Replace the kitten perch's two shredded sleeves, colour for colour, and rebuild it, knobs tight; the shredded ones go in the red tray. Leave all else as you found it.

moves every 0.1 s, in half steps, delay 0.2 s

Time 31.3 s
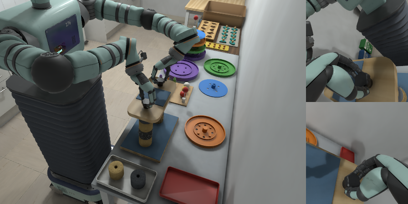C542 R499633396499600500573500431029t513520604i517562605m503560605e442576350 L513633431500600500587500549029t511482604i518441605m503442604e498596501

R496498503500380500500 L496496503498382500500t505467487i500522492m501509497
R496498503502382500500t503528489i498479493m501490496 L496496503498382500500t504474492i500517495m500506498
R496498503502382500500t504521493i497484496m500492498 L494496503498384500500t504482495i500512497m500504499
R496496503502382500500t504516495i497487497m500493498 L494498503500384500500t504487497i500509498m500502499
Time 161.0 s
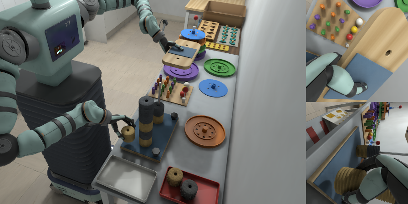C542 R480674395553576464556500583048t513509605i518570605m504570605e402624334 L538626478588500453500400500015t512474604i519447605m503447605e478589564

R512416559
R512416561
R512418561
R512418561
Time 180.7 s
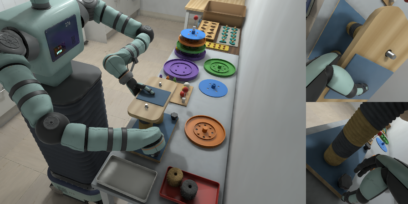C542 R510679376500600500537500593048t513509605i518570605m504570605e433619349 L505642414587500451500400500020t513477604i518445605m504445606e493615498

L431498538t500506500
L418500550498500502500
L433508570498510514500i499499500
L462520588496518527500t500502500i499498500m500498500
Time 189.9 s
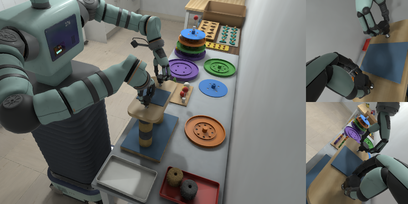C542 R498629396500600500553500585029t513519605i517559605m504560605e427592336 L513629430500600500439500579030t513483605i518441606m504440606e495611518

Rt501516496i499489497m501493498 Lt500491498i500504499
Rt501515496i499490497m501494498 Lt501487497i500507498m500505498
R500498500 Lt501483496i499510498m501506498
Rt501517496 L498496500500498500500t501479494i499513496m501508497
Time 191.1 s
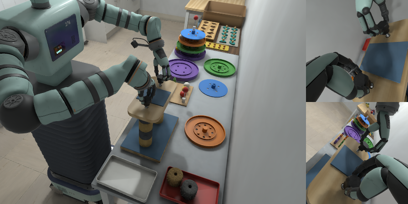C542 R499630395500600500553500585028t513519604i517559605m503560605e427593336 L513630430500600500438500579029t512482605i518441605m503440605e495612518

R498506500t501515496i500490498m501494498 L498508500t501483496i499510498m501507498
R498500500t500513497i500491498m500495498 Lt501485497i499510498m501507498
Rt500515496i499490497m500494498 L498500502t501486497i499509498
Rt501520495i499487497m500492498
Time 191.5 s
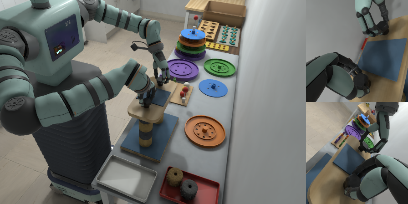C542 R498633396500600500553500585029t513519604i518560605m504561605e427594336 L512633430500600500438500579029t513482605i518441605m503440606e494614518

R498500500500508500500t502528491i499481495m501489497 L498500502500508500500m500506498
R498500500500546500500t503532488i499479493m501488496 L499500504500544500500t501485496m500507498
R500502500500586500500 L499502504502582500500t500484496i500511497e495516507
R498502502500602500500t503530489i499480493 L499502506500600500500t500482495i500512497m501508498
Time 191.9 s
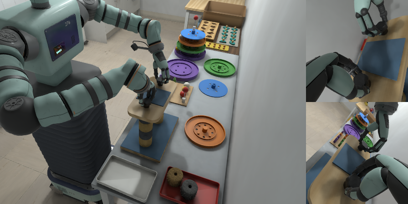C542 R498633396500600500559500581028t513519604i518559605m504561605e426594336 L512633430500600500444500583029t513482605i517441606m503439606e494614518

R498500502500606500500t502528490i499481494m500489497 L501502506500604500500t500478494i500515496m501510497
R500502500500608500500t502525492i499483495m500489497 L501500506500604500500t502476492i499517495m501511496
R500500500500608500500t502521494i499485496m500491498 L501500506500604500500t502475492i499518495
R500500500498608500500t502518495i499487497m500492498 L503500504500606500500e508472428
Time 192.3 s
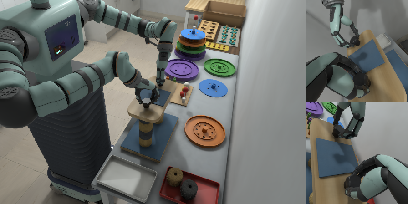C542 R499633396499600500600501508028t512519604i518560605m504561605e428585337 L512633431500600500524500597029t513481604i518440605m504439605e495614515

R498502500498608500500t501513497i499491498m500495499 L503500504500606500500t501481495i499513497m500509498
R498502500498608500500t500505499i500497499m500498499 L503500504500604500500t500494499i499505499m500503500
R498500500498600500500t499500500i500500499m500501500 L503500504500596498500t500501500i500499500m500499500
R498500500498564498500t500499500i500501500m500501500 L502500502500562498500t500501500i500499500m500499500
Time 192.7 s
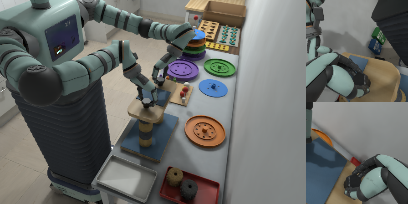C542 R499633396500600501575501433030t513519604i518560605m503562605e442576350 L513633432499600500586501551029t513481604i518440606m503439606e496606499

R496498501498514500500t500498500i500501500m500501500 L500500500502514498500t500502500i500499500m500498500
R494498501500454502500t500498500i500502500m500502500 L498498498502454500500t500503500i500499500m500498500
R494500499500408500500t500494500i500505500m500506500 L497498494502406500500t500506500i500495500m500495500
R496498499500388498500t500493500i499507500m500507500 L497496496500386498500t500506500i500494500e495558581
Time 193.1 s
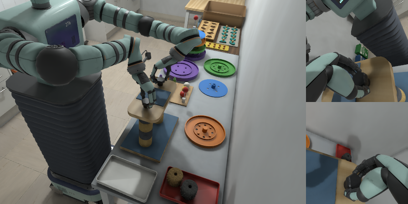C542 R499633396499600500566501425034t512516604i518563605m503564605e444574352 L513633431500600500591500541034t513483604i518437606m503436606e496604496

R496496499500382500500t500495500m500504500 L498496498498382498500i500495499
R498496498500380500500t500498500i500502500m500499500 L498496502498382500500i500499500m500500499
R498498500502380498500i500499500m500498500 L498496502498382500500e492522562
R500496500502382498500 L500496502498384500500
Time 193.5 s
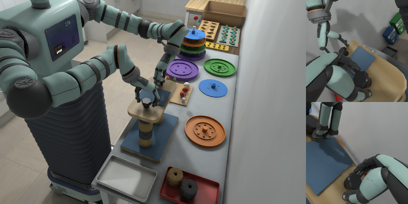C542 R499634396498600499600502502046t512511605i518569605m503569605e429586337 L513633431501600501527499596044t513489604i518431605m503432606e495614514

R502496498502382500500 L500498500498384500500
R502496498502382500500 L498498500498382500500e505482495
R500496502504382499500 L498498500500382500500
R500496502502382500500 L498496500500382500500
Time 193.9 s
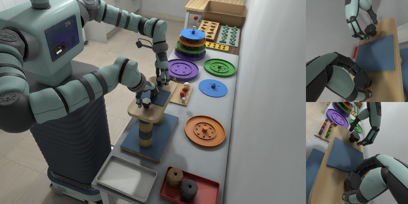C542 R499634395499600498570502572045t512511605i518568605m503568605e425590335 L513633431500600501452499588044t513489604i518432606m503433605e494613520

R498496502502382500500t500503500i500497500m500497500 L498498502500382500500t500497500i500503500m500502501
R499496504502382500500t500505500i500495500m500495500 L498496502500382500500t500495500i500506500m500505501
R499496504500390500500i500495500m500495500 L500494500502390500500t500495500m500505500e509390416
R498496502498432498500t500505500i500495500m500495500 L500494502502432498500t500495500i500506500m500506500
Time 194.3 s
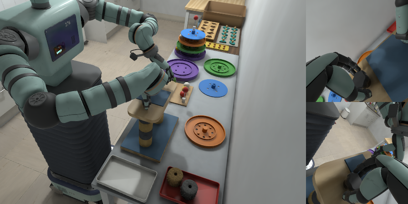C542 R499633395500600501488499599042t512512605i518566605m503566605e436596343 L513634431499600500402499517042t513488604i518434606m503433605e497605510

R496496503498476498500t500504500i500495500m500495500 L499492504502474498500t500496500i500505500m500505500
Rt500504500i500499500 L496494503t501489498i499508498m500503499
R496496501498508500500t501507499i500495499m500498499 L498496502500508500500t502473492i499517494m500507497
R498498500498550500500t503526492i499484495m500493497 L498498500500550502500t504459482i499527489m500512495
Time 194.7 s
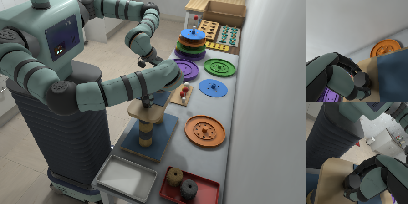C542 R499633396500600501448499586033t512516605i518562606m503560605e445594353 L513633431500600500403500476033t513485605i518440606m503440606e499589499

R498498502498594500500t505540482i499474490m501487495 L498496500500594502500t505457480i499528488m501513495
R496496501498614500500t507543477i499471488m501485494 L498496502498614500500t506457479i498530487m501515495e487602581
R496496501500618500500t507544477i499470488m501485494 L498496502498618498500t507460482i495527489m501514495
R498496500502618498500t507541479i499472489m500485495 L498496502498618498500t507466487i497523492m500511497e482558559
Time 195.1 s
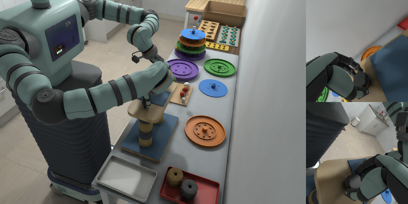C542 R499634395500600499493501600028t511519604i517560605m503559604e439596346 L513633431499600501403498523028t510482604i521442605m504441604e498599507

R496496503502618498500t507536484i497475492m500487496 L498496502498618498500t505473491i499518494m500508498
R496496503500618498500t508529489i495481494m500490497 L498496502498618500500t503481495i499514497m500505499
R496496503500618498500t510522493i495486496m500492498 L500496502500618500500t501487497i499510498m501503499
R498498502502618498500t508514497i498490498m500495499 L500496502498618500500t499490498i500508498m501502499e501506462
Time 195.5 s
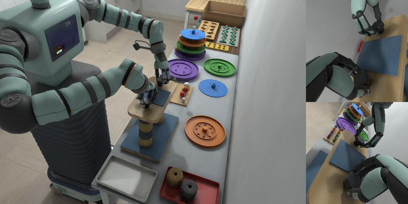C542 R499634395499600499574501568027t508520604i520560605m503559605e426591335 L513633431500600501457499590029t514482605i518440605m503442605e495612520

R499498504502618500500t506510498i499492498m501496499 L498496502498618500500t498493499i500508499m501501500
R499496504500618500500t504508499i499493499m501497500 L498496502500618500500t497492499i500509498
R499496506498618498500t503505499i499495499m501498499 L498496502500618500500i499508498m500502499
R499498506498618498500t500502500i500498500m500499500 L496496503500618500500t500497499i500503499m500501499
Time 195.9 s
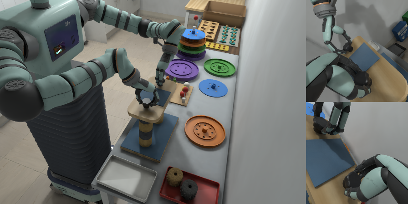C542 R499634395499600501597501475030t513518604i518561605m503559605e433581340 L513633430500600500553500585031t515483605i518439606m504441605e496611510

R499496504498610500500t500501500i500501500m499501500 L498496502500610500500t501500500i500499500m500500499
R499494504496570501500t500500499i500502500m499501500 L500496502500570498500t501501500i500498500m500499500
R499494504496518499500t501499500i500502500m500502500 L498494502502518498500t500502500i500498500m500498500
R498496502500456500500t501498500i500503500m500502500 L497496505504456497500t500503500i500499500m500498500
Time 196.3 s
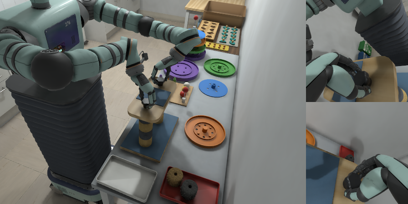C542 R499634395500600501558501418032t512516605i518562605m503560605e444572353 L514633430499600499595501531032t515484605i518437606m503440605e496603495

R498498502500408500500t501494500i500506500m500506500 L497498505502406500500t500506500i500495500m500494500
R496498501500386500500t500494500i500506500m501508500 L496496503500384500500t499505500m500494500e498560591
R496496501500382500500t500496500i500503500m501506500 L498496500500382500500t498503500i500497500m500495500
R498496498502382498500i499500500m501502500 L498496500498382500500m500498500
